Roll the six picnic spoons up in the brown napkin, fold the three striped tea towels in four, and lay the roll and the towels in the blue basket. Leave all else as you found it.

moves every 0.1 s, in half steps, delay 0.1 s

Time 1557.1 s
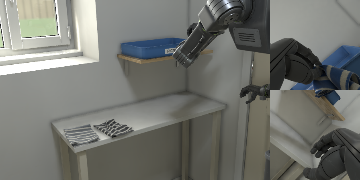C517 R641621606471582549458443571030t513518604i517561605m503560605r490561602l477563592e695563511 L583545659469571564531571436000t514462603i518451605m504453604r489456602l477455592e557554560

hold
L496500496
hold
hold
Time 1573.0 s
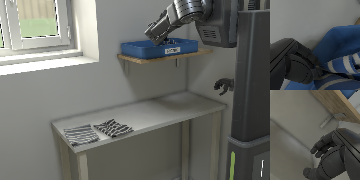C517 R618621643471582549458443571030t513518604i517561605m503560605r490561602l477563592e672563549 L549556713497597526511526404000t514462603i518451605m504454604r489456602l477455592e529534609

L499508499500496500500e500494503
L499512499497494500500e500492503
L499510499497494500500e500488506
L500512500499494499500e501492504
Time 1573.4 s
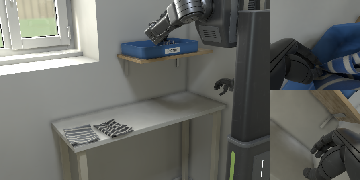C517 R618621643471582549458443571030t513518604i517561605m503560605r490561602l477563592e672563549 L549557713496597525514525404000t514462602i518451605m504454604r489456602l477455592e529533609

L500512500499494499500e503492503
L497512500499492499500e504494504
L497512500497492500500e504490504
L497512500e503490506
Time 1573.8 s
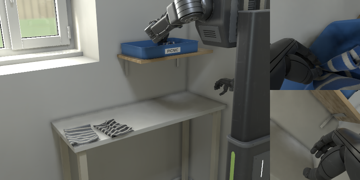C517 R618621643471582549458443571030t513518604i517561605m503560605r490561602l477563592e672563549 L549560713496597523518524405000t514462602i518451605m504454604r489456602l477455592e529532610

L497512500497494500500e504490504
L499512499497494500500e504492504
L499514499497492500500e505490506
L499512501e507492504
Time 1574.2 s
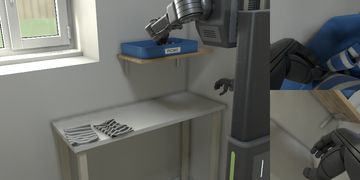C517 R618621643471582549458443571030t513518604i517561605m503560605r490561602l477563592e672563549 L548562714495598522521522405000t514462602i518451605m504454604r489456602l477455592e529531611

L499512501499494499500e507492504
L497512500499494499500e507494504
L499512499499492499500e507492504
L499510499e507496504
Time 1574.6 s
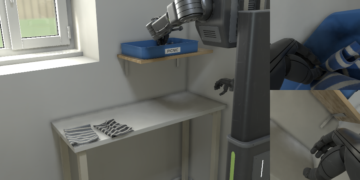C517 R618621643471582549458443571030t513518604i517561605m503560605r490561602l477563592e672563549 L548564714495598520525521406000t514462602i518451605m504453604r489456602l477455592e530529611

Le504496504
hold
hold
hold
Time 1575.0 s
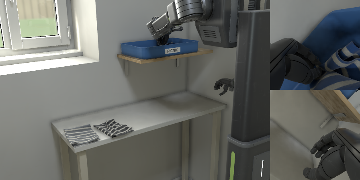C517 R618621643471582549458443571030t513518604i517561605m503560605r490561602l477563592e672563549 L548565714495598520527521406000t514462602i518451605m504453604r489456602l477455592e531528612

Lt501487494l500499500
L502500496t500494498i499506498m500501500r500497500l500497500
Lt499509502i499497500m500493501r501493500l499491500e496492501
L502500496t499510502i499499500m500496501r500493500l499493500
L503500494t499517502i499493500m500491501r500490500l500490500e491486503
Lt500511501i500498500m500498500r500497500l501497500e491486503
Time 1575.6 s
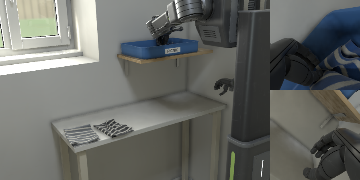C517 R618621643471582549458443571030t513518604i517561605m503560605r490561602l477563592e672563549 L548565714495598520527521406007t513468604i517449605m503449605r490450602l476448592e530527612

L502496493t500515501i500494500m500494500r500493500l501494500
Lt501511501i500499500m500499500r500498500l500498500
L500496494t501515500i500493500m500493500r500492500l500493500e496488501
L500498494t501514499i500493500m500494500r500493500l500493500e496486504
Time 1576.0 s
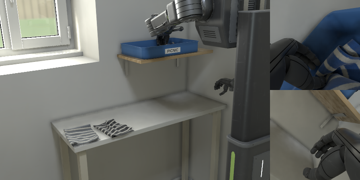C517 R618621643471582549458443571030t513518604i517561605m503560605r490561602l477563592e672563549 L548565714495598520527521406024t513480604i517444605m503444605r489444602l477442592e529526612

Lt500513499i500494500m500494500
hold
L502498496
Lt499504501
